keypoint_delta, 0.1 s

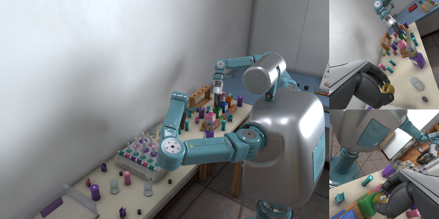R 287 859 1523, 0 100 1, -29 1 -96, 19, tips 14 28 124, 23 63 125, 6 63 125. L 63 792 1204, 0 100 0, 0 0 -100, 19, tips 15 -29 124, 24 -63 125, 6 -62 125. Base. Camera 1784, -1 50 86, 100 2 0

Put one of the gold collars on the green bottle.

R500501500506500480494500520t503524492i498488495m500490496 L500500500499501515499501486t501478493i498511496m500510496 B500500500
